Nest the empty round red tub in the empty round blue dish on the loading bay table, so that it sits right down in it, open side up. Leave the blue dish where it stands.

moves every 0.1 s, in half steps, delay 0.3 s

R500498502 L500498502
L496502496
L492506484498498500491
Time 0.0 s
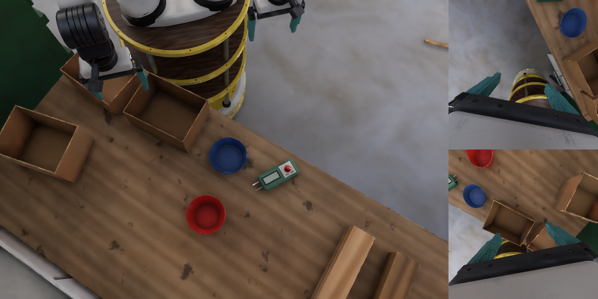C574 R434715353500600500403500477110e412646439 L533722402500600500403500477110e510642486

L486512464494496502500
L480520442490494504483
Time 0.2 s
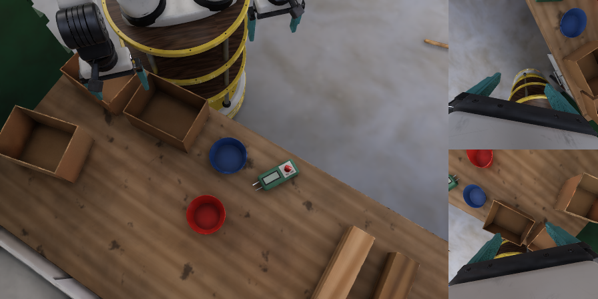C574 R434715353500600500403500477110e412646439 L533722402500600500403500477110e510642486

L475526422488492504500
L471528412488492504492
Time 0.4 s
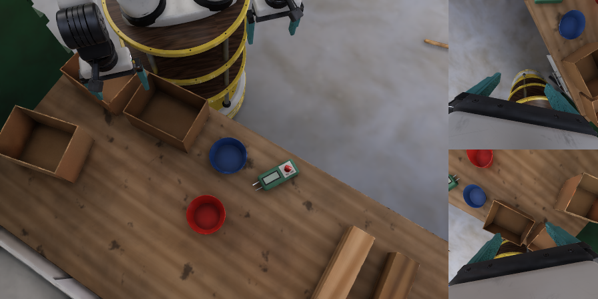C574 R434715353500600500403500477110e412646439 L531723399500600499403500475103e510642485

L469530408486492504500
L469530406484490504492
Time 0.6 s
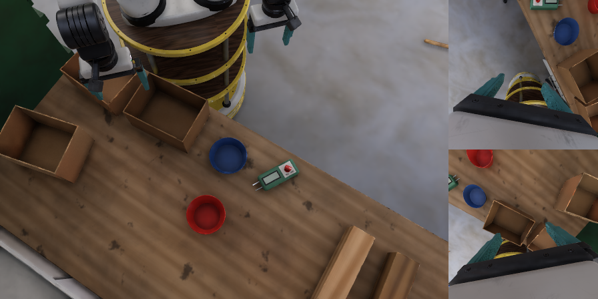C574 R434715353500600500403500477110e412646439 L529726391498600495404497473093e511642481

L469528406486490504500
L469528406486492504492
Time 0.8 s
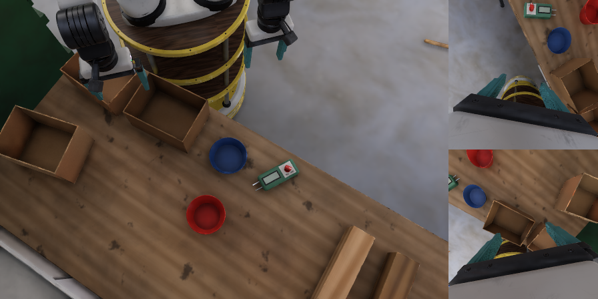C574 R434715353500600500403500477110e412646439 L526729381497600491405494470085e512643474

L469530406484492504500
L469530408484490504492
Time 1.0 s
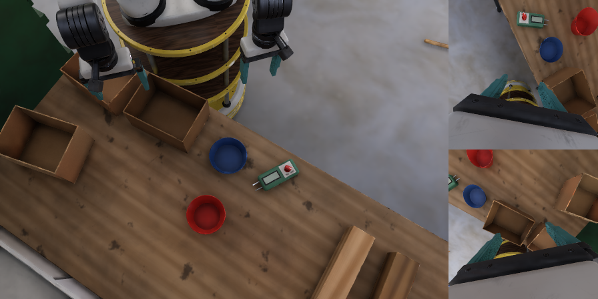C574 R434715353500600500403500477110e412646439 L522733370496599486406491467077e512645467

L469530408484490504500
L469530406486490504493
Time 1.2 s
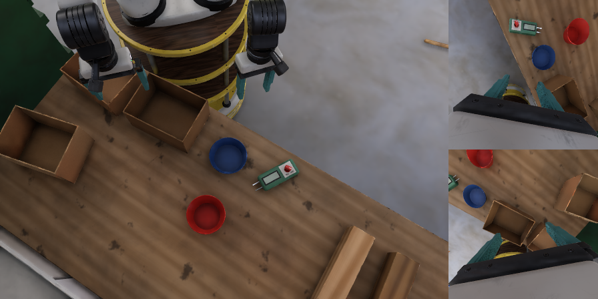C574 R434715353500600500403500477110e412646439 L519736360495598481407488464069e512647460

L471530408486492504500
L471532408486492504494
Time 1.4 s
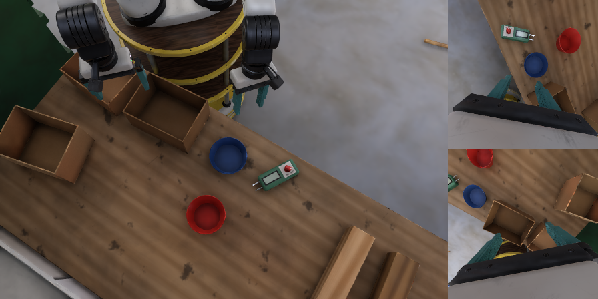C574 R434715353500600500403500477110e412646439 L516739352494597477409486462061e512649453

L473534410486492504500
L475538412488492502496
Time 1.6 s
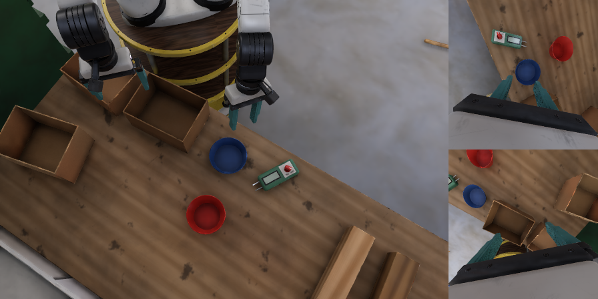C574 R434715353500600500403500477110e412646439 L511743339493596471411482459054e511653445

L477542416488494502500
L477546418490494502497
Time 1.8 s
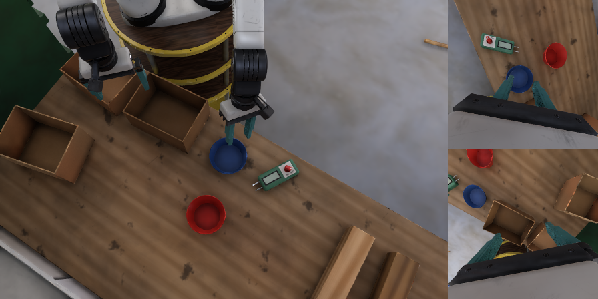C574 R434715353500600500403500477110e412646439 L508747328493594467412478457048e510657438

L479548422492496502500
L479552424492496502500
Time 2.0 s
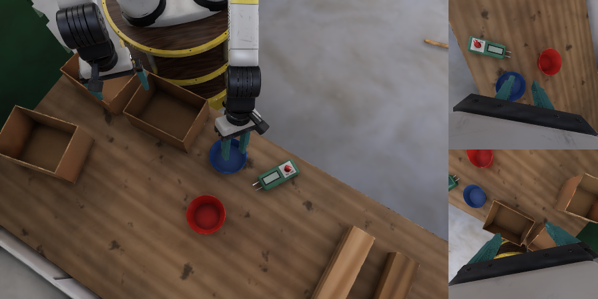C574 R434715353500600500403500477110e412646439 L506750321493593464413476456044e509661430

L482554432
L484554440494498500500
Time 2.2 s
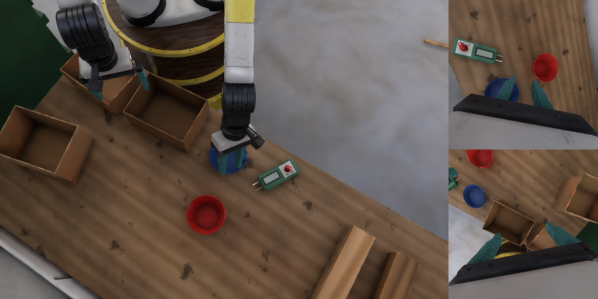C574 R434715353500600500403500477110e412646439 L503756312493592461415474455041e507667423

L488544454
L494530472
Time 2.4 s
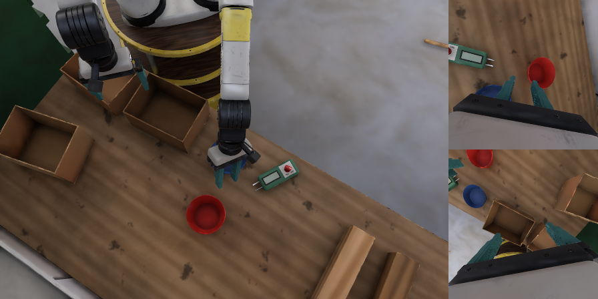C574 R434715353500600500403500477110e412646439 L500763301493591459416472454041e505674416

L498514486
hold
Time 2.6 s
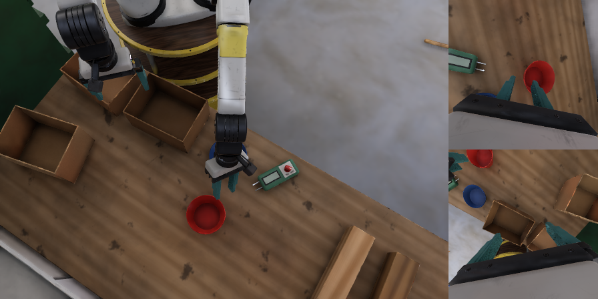C574 R434715353500600500403500477110e412646439 L498769295493590458416472454041e504681410

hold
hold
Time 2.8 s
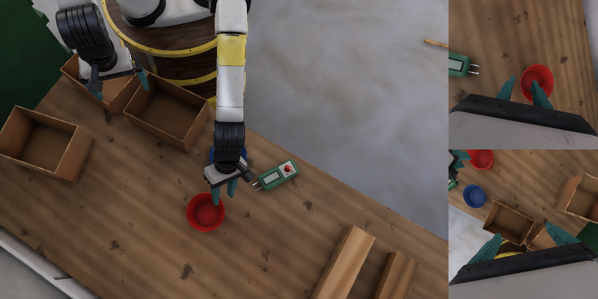C574 R434715353500600500403500477110e412646439 L498772292493590457416472454041e503686407

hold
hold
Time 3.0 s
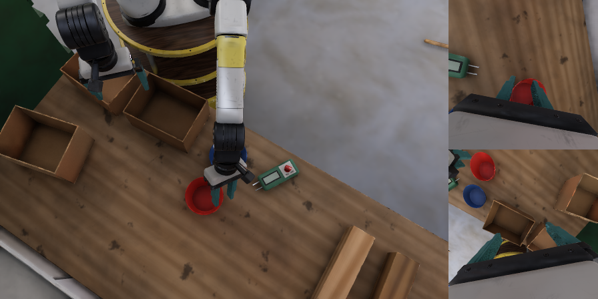C574 R434715353500600500403500477110e412646439 L498773292493590457416471454041e503687406

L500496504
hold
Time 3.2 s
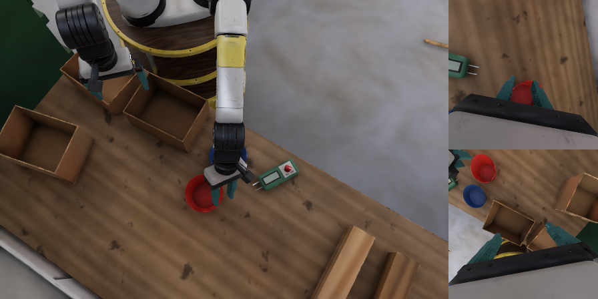C574 R434715353500600500403500477110e412646439 L498772292493590457416471454041e503686407

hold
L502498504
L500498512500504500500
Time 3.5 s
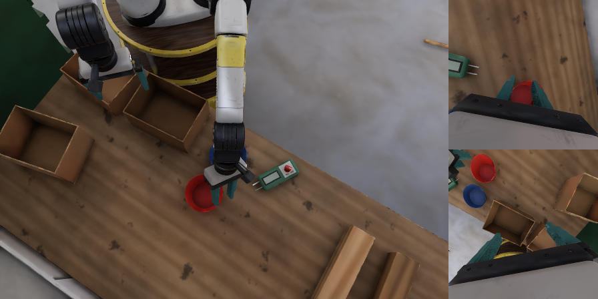C574 R434715353500600500403500477110e412646439 L498772292493590457416471454041e503686407

L500500522500508502500
L500502540500512502500
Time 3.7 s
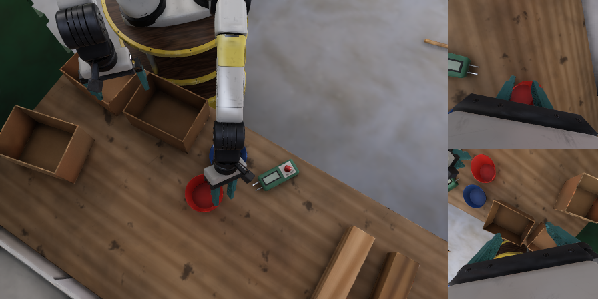C574 R434715353500600500403500477110e412646439 L498772292493590457416471454041e503686407

L502502552500516500500
L498510554500520500500
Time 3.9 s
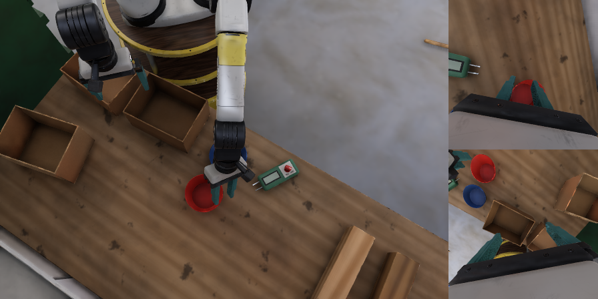C574 R434715353500600500403500477110e412646439 L498772293492590457415471456041e503685407

L496520544502518502500
R500500502 L494530518502510502500
